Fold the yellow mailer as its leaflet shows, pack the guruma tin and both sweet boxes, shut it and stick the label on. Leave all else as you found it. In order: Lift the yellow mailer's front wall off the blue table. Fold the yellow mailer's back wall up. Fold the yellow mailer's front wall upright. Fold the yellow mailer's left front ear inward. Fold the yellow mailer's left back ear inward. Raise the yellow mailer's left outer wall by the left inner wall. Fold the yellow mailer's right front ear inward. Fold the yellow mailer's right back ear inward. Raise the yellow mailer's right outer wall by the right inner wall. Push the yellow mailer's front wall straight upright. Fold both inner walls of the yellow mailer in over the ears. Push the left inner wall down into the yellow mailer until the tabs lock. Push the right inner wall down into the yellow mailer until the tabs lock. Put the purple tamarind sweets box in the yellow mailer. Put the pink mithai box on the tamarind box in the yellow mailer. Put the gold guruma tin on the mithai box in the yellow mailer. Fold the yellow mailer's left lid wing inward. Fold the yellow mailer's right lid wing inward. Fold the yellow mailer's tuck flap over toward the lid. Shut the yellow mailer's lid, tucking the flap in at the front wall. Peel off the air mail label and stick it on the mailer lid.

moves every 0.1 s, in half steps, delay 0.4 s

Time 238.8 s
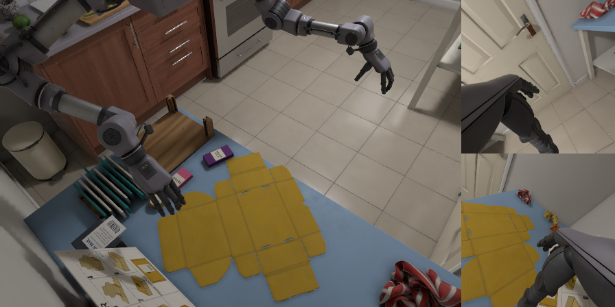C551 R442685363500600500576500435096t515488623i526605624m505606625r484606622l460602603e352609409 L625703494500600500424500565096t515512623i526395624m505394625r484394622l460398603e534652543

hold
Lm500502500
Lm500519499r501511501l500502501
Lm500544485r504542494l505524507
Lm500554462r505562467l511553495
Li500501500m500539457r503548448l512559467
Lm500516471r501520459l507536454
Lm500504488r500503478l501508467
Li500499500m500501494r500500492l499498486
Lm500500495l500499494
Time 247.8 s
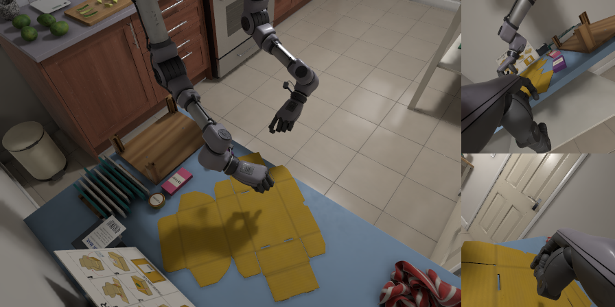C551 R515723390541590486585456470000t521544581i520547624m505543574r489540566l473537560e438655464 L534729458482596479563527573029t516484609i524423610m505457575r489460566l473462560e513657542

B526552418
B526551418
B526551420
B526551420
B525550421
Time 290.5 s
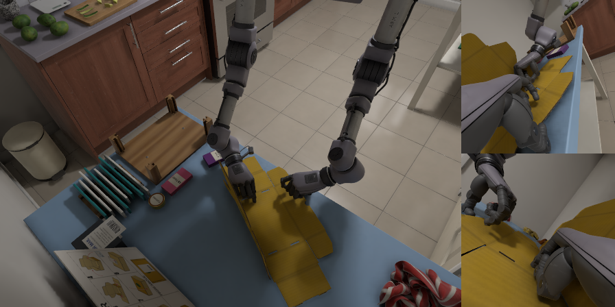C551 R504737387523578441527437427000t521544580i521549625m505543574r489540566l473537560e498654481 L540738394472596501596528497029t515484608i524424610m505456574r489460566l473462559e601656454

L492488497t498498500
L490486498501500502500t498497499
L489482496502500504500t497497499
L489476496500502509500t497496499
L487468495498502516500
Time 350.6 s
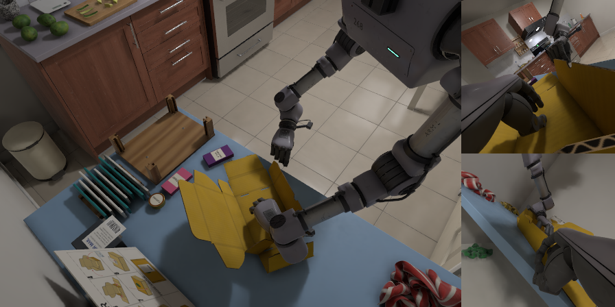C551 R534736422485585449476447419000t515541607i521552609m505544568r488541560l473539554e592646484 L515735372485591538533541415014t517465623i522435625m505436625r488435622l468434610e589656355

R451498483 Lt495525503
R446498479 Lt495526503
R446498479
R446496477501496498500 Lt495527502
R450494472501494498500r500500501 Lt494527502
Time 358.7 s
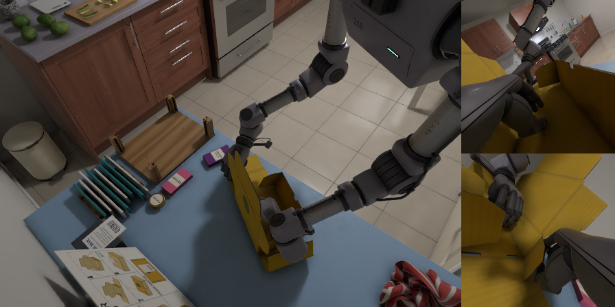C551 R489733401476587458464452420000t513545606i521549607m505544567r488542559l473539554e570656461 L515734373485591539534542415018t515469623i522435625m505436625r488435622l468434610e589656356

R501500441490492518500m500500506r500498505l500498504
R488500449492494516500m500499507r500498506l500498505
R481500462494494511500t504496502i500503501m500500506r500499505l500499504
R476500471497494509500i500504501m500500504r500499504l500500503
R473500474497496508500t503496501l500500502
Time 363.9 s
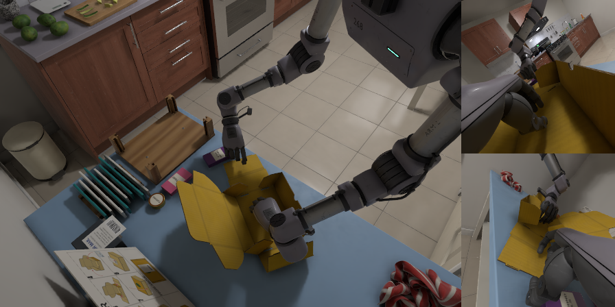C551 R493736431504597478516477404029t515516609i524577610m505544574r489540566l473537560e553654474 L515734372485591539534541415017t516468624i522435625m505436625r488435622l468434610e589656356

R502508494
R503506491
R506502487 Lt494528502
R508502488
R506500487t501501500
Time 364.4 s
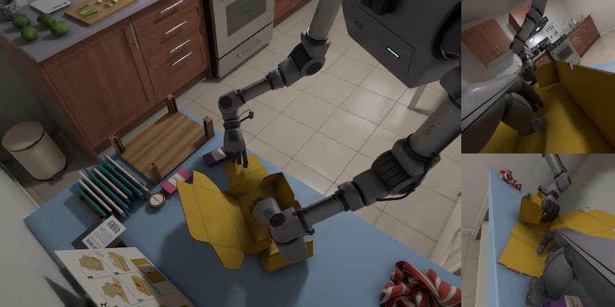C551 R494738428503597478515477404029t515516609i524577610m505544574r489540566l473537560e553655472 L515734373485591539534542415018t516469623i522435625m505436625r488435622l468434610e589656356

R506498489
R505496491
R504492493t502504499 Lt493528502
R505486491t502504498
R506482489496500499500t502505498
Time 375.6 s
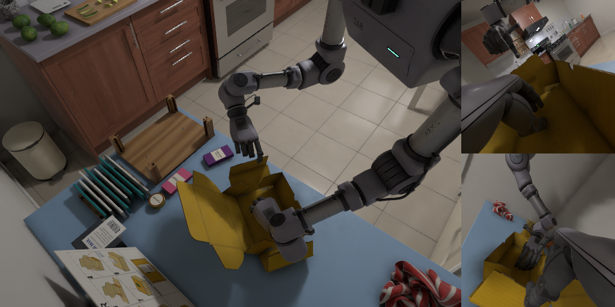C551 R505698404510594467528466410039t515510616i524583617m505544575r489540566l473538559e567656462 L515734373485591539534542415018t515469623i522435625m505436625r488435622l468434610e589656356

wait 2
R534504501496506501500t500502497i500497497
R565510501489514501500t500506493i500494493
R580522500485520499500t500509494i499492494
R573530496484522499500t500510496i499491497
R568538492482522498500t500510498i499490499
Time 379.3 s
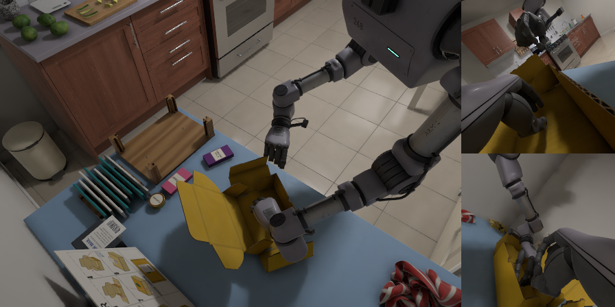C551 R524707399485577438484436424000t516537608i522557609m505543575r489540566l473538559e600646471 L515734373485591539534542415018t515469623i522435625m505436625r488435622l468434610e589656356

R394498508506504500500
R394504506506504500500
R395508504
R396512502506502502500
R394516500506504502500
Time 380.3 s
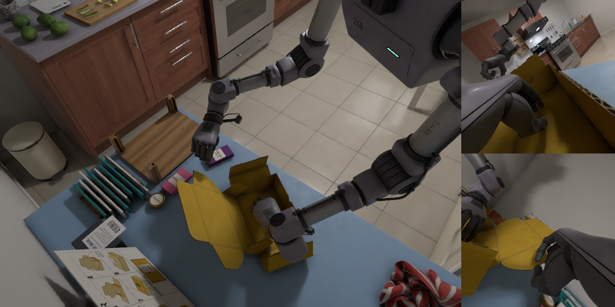C551 R464706403481583447481444419000t516537608i522557609m505543575r489540566l473538559e552655470 L515734373485591539534542415018t515469623i522435625m505436625r488435622l468434610e589656356

R530504426
R532496433
R539482461499496502500
R548470495497490501500
R554462514496486501500
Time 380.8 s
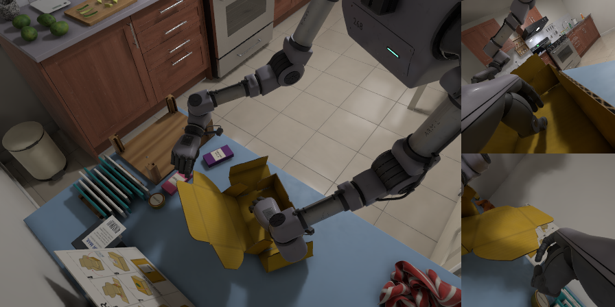C551 R451710393480584449481445418000t516537608i522557609m505543575r489540566l473538559e534652457 L515734373485591539534542415018t515469623i522435625m505436625r488435622l468434610e589656356

R557460520493484502500
R559468520491482501500 Lt495527502
R560474521489478501500 Lt495527503
R564478522489476501500
R564482524491476501500
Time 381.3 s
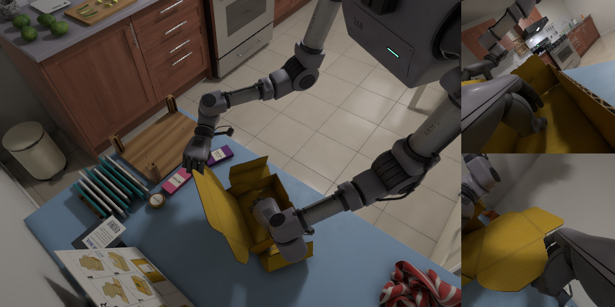C551 R463703387483582446488444418000t516537608i522557609m505543575r489540566l473538559e545655454 L515734373485591539533542415018t515469623i522435625m505436625r488435622l468434610e589656356

R554490521491480501500
R541496516494484500500
R525498508496490499500
hold
hold
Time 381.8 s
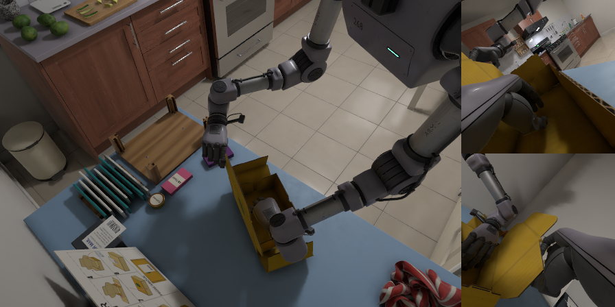C551 R480696393493577437505437423000t516537608i522557609m505543575r489540566l473538559e553656465 L515734372485591539534542415017t516468624i522435625m505436625r488435622l468434610e589656356

Lt494529501
hold
hold
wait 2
Lt494529500
Rt501500500
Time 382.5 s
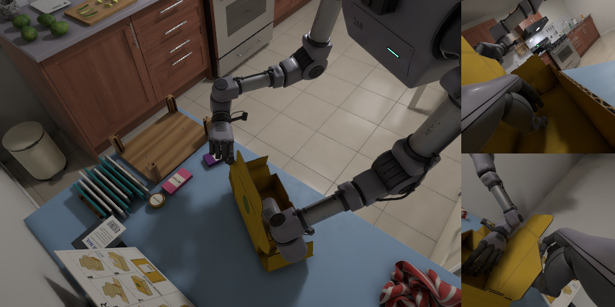C551 R484696394497575434509435425000t515537608i522557609m505543575r489540566l473538559e555656468 L515734372485591539534541415018t516468624i522435625m505436625r488435622l468434610e589656356

Lt494528501
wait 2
R498502499500502500500
R483504494503508499500 Lt495527503
R466506488504514499500 Lt495526503
R458506488506514500500
R459506496506514500500
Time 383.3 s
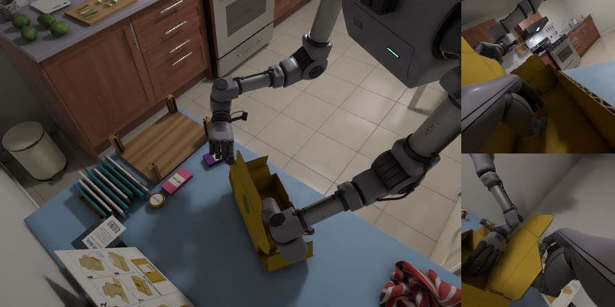C551 R484696394497575434509435425000t515537608i522557609m505543575r489540566l473538559e555656468 L515735373485591539533542415019t515470622i522435625m505436625r488435622l468434610e589656356

R462504525504510499500 Lt495527503
R468504557t499500500
R469502578502502501500
R473500578
R484500552
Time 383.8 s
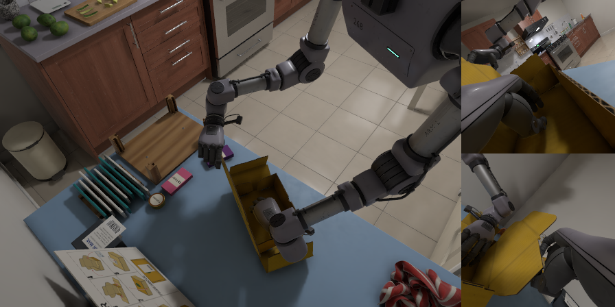C551 R474697392490578438500438422000t516537608i522557609m505543575r489540566l473538560e552656464 L515735373485591539533542415018t515469623i522435625m505436625r488435622l468434610e589656356

hold
hold
hold
R531502526504494499500 L508498503
R563504551510486497500 L509476503
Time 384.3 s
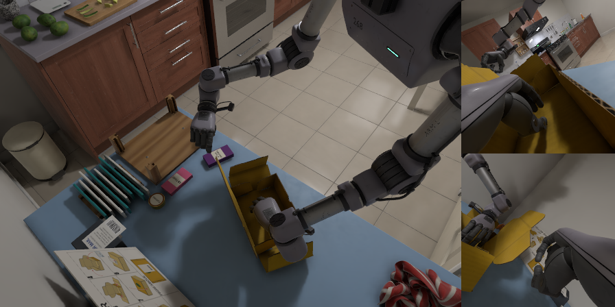C551 R468697409489579439499439421000t515537608i522557609m505543575r489540566l473538560e545652477 L515734373485591539533542415018t515469623i522435625m505436625r488435622l468434610e589656356

R576506562512482496500 L516458497t497522501
R572502556510482497500 L511438487t500505500
R573502559510484497500 L512424479t503483499
R574504562510482495500 L515418475t504478498
R573506559512482496500 L517418474t503483498
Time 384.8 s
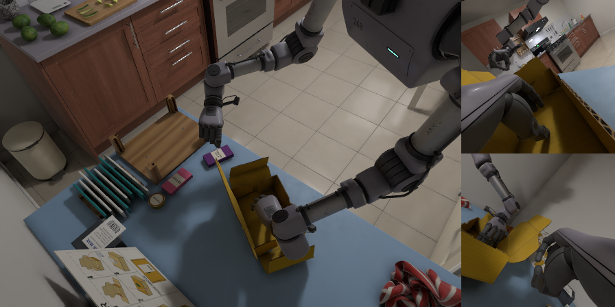C551 R477698416494582443504443418000t515537608i522557609m505543575r489540566l473538560e549651483 L516731373485591539533541415040t511491626i522435625m505436625r488435622l468434610e592656357

R570504556511484498500 L514418471t502492499
R573504559510484495500 L516418472
R568504555510484495500 L517422468t500502500i500496500m500496500r500497500l499497500
R541504535507488498500 L528444444506504502500t500506500i501493500m500493500r499493500l499493500
R512502508 L538476416510508501500t500509500i501490500m500490500r499490500l498491500
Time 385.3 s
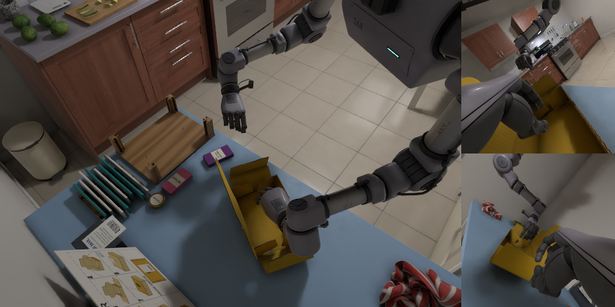C551 R497699433505587452516452414000t515537608i522557609m505543575r489540566l473538560e558643501 L520709367484591538533542415023t514473624i522435625m505436625r488435622l468434610e602656358

L542494396510508501500t500511500i501490500m500489500r499490500l498490500
L543510399509508503500t500511500i501490500m500489500r499490500l498490500
L544522403509508503500t500509500i501491500m500491500r499491500l498492500
L540530404509508503500t500506500
L538542407509508503500
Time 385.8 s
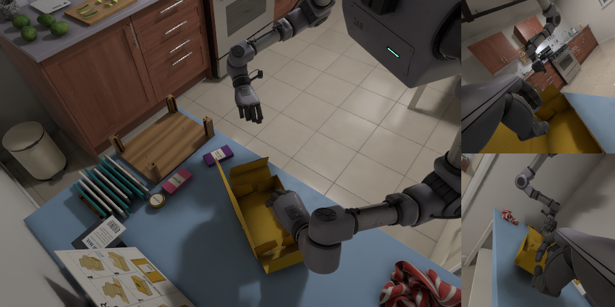C551 R509700442511590458523456413000t515537608i522557609m505543575r489540566l473538560e562634512 L527695351485589543530545416037t515479624i523427625m505427625r487426622l466426610e612656340

L534548419508506503500
L520530454
L508512484
hold
hold
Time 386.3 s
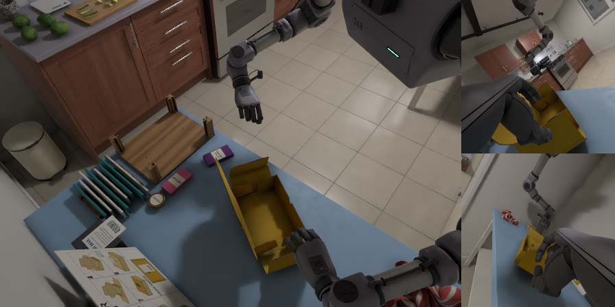C551 R509700442511590458523456413000t515537608i522557609m505543575r489540566l473538560e562635512 L539703325485584552522554419059t515490624i524416625m505416625r486416622l464416610e616646311

hold
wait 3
R499500497
hold
R500500500
hold
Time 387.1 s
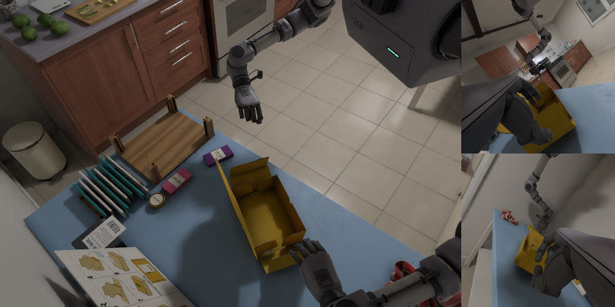C551 R509700442511590458523456413000t515537608i522557609m505543575r489540566l473538560e562635512 L540706321486584552522554419059t515490624i524416625m505416625r486416622l464416610e614645308

B504500505
B515501517
B525502529
B526503530
B517502519
hold
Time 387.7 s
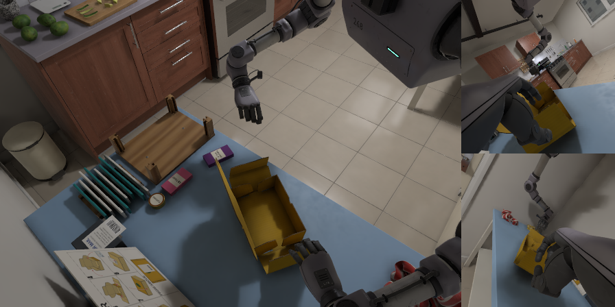C551 R508700442511590458524456413000t515537608i522557609m505543575r489540566l473538560e561635511 L541706321486584552522554419059t515490624i524416625m505416625r486416622l464416610e614645308

hold
hold
hold
hold
hold
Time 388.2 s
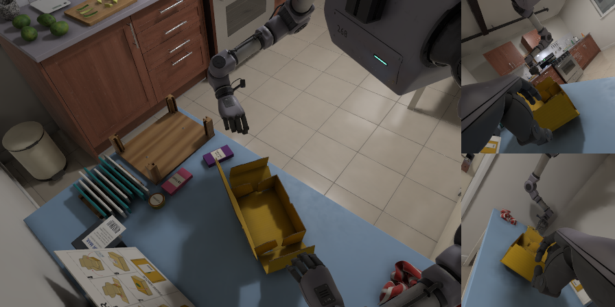C551 R496700430515590459530456415000t515537608i522557609m505543575r489540566l473538560e544635504 L538706312481584551528554421059t515490624i524416625m505416625r486416622l464416610e612645306

Ri500500501
Rt500495505i500507508m500500506r500499502
Rt499480515i502524517m500508527r500499518l501497508
Rt500465516i503539514m500534545r500515543l500504532
Rt501463508i503535505m500556540r497547551l494532547
Rt501473500m500548520r495559534l487565532
Ri501510498m500528504r496544510l489554510
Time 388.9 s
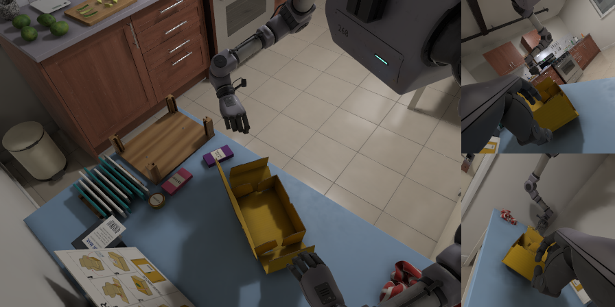C551 R497700431515590459530456415000t515535610i522559612m505543576r489540567l473538560e544635505 L538706313482584551528554421059t515490624i524416625m505416625r486416622l464416610e613645306

Rt500493499m500513500r498522499
Rr499511498l498508496
hold
Rt500504501m500500499r500500499l500501499
R501504498t500507501i500496501m500496499r500495500
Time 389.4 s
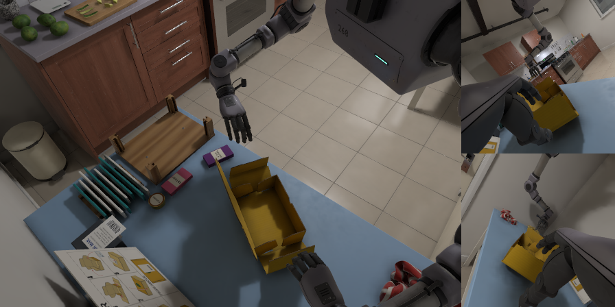C551 R497700431515590459530456415095t515491624i526603625m505600626r485595623l462593608e544635505 L538706313482584551528554421059t515490624i524416625m505416625r486416622l464416610e613645306

R503512497i499495501m500495500r501494500 L500500496
R504516495500502500500t500506500i499493500m500493500r501493500l500499500 L499500493500502500500
R503516497t500506500i499492500m500491500r501494500l501497501 L499500493
R503514497t500508500i499491500m500490500r501493500l501495502
R504514495500502500500t500506500i499490500m500489500r501492500l501496501 L500502496
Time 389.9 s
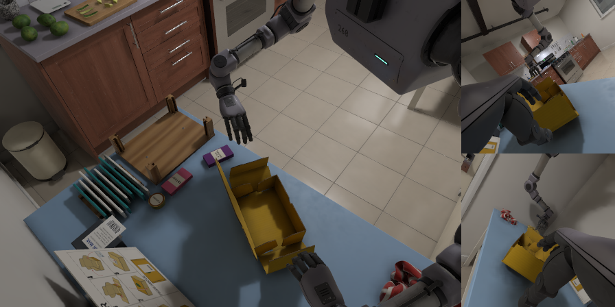C551 R497700431515590459530456415096t515492624i526604625m505605625r484603621l462594607e545635504 L538706313482584551528554421059t515490624i524416625m505416625r486416622l464416610e613645306

R502522495t500507500i500495500m500494500l501497500 L500514496502502501500
R502534495t500506500i500495500m500495500r501494500 L499532497
R501538494t500502500i500499500m500499500r500495500 L497544501500500500500
R502538495t500511500i499493500m500496500 L499546502
R503534493498500499500t499502500i500498500m500498500 L499544502
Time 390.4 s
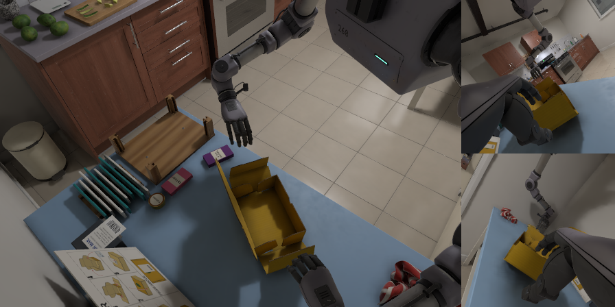C551 R498704430514590458529456415072t515503624i524590625m505590625r485591621l464587610e547638501 L538706312482584551527554420059t515490624i524416625m505416625r486416622l464416610e611645305

R502532490r500500501 L498540505502500501500
R505526485495500498500 L495532515506500501500l500499500
R509520474489500495500t500498500 L492522527512500503500
R510514467485500495500i500501500r500500499 L488514532515500505500t500501500i500499500m500499500r500499500
R512510464481500494500 L487510536515500505500
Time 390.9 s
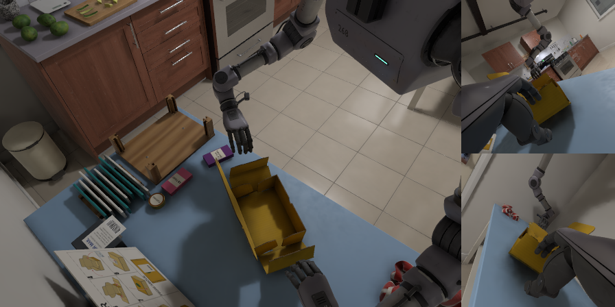C551 R499714428514589458528455415056t515513624i524583625m505585625r486584621l464585610e548644493 L538717312482583552527555421059t515490624i524416625m505416625r486416622l464416610e603648308

R513512460481500494500t500499500i500501500m500501500r500501500l500501500 L485508539515500506500t500501500m500499500r500499500l500499500
R516514454481500494500 L487508545515500506500
R515514450481500494500t500498500i500501500m500501500r500501500l500501500 L484508546514500504500i500499500m500499500r500499500
R515514450483500495500t500499500 L484508546512500503500
R514508458489500495500 L486500542510500502500
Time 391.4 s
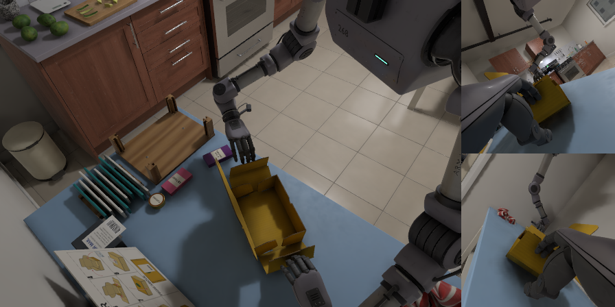C551 R501719420518583447526444421060t515509624i524585625m505585625r486585621l464585609e547649484 L535722319479576561525565428060t515491624i524416625m505415625r486415622l464415610e593650311

R511498470t500501500i500499500m500499500r500499500l500499500 L489490535507500503500m500501500r500501500l500501500
R507494484498500499500 L493484525505500502500
R506496487 L494484519504500502500t500499500i500502500l500499500
R505494485t500502500r500498500l500498500 L495484517r500502500l500502500
R507488479t501508500i500496500m500498500r500495500l501495500 L492486523498500499500t501492500i500505500m500502500r500505500l501505500
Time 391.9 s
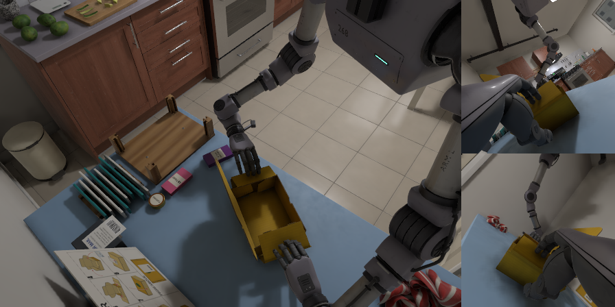C551 R505722407522572435523431431062t515508624i524585625m505586625r486586622l464586609e545653472 L531723332476567570522574437062t515491624i524415625m505414625r486414622l464414610e586652316

R509488475t501517499i499491500m500496500l501496500 L492488529495500498500t501483499i499509500m500505500
R509492474t502526496i499486499m500492499r500495500l501496500 L490492533491500496500t502473496i499514499m500508499r500505500l501505500
R509496475502500501500t502525495i499487498m500492499r500496500l501496500 L490498528489500495500t501482496i499509499m500505499r500504500
R506502481t501515496 L492504523488500497500t500496499i500501500m500501500
R503506488t500506499i499491499m500492500r500497500 L494506513492500499500t500501501i500503500m500506501r500504500l501504500
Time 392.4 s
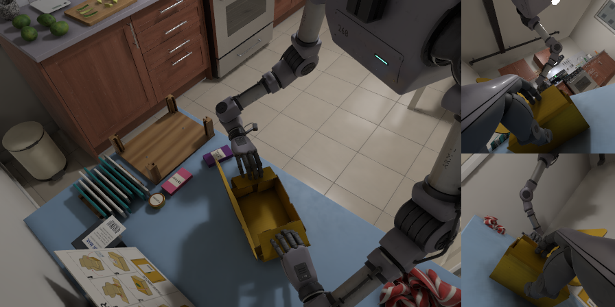C551 R507720402522572434523430432058t515511624i524584625m505584625r486583622l465582610e548654470 L529719338475565571521576438057t515489624i524417625m505416625r486417622l464417610e592654321

R499506497t499497501i500494500r500495500l501495500 L499508502498500499500t500503502i500502501m500505501r501507500l501507500
R497504501498500499500t499493502i500499500m500497500r501492500l502492500 L500504496502500501500i500502500r501508500l502508500
Rt499496501m500498500r501490500l502490500 L501502498t500499500i500503500m500503500r501508500l501507500
R499502502t500499501 Lt500497500i500504500m500504500
Rt500494502i500503502m500500501r500501500l500502500 Ll501503499
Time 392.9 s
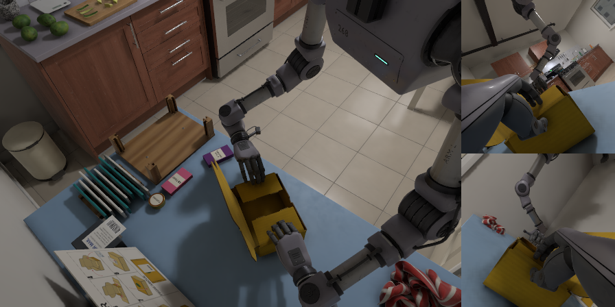C551 R509719397522573435523431431021t516535621i522568624m505574624r487577622l466577610e551655466 L527719344478573565523569431031t516472623i523428625m505423625r487423622l466423610e596655328

Ri500504502 Lt500497499i500504499m500504499r500502500
hold
Rm500500501 L500504500
R501506498504498502500i500499500 L502508501496500498500
R502508496505498502500 L501508503495498498500t500499500i500502500m500502500
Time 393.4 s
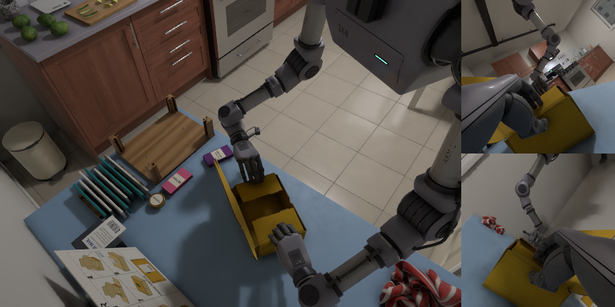C551 R509720397522572434523430432025t515529623i522568625m505569625r487567622l468567610e550655466 L527720344478572566523569432028t516472624i522431625m505428626r488434622l468433610e595655327

Lt500500501i500501500m500502500r500501500
Lt500502501m500502500
Li500501500
Ri500499499 L500500500500500500500t500502500
Rm500499499
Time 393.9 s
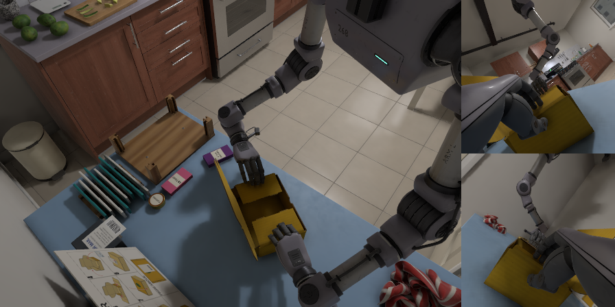C551 R509721397522573436524432431031t515524625i523570626m505571626r487570622l467571610e550655466 L527720344478573564524568431026t516471623i522431625m505429625r488434622l468434609e596655328

R500500500 Lm500501500
hold
Rm500499500
Lt499503501i500499500r500495499l499495500
R501504498504500502500 L499506502496500498500m500502500r499494499
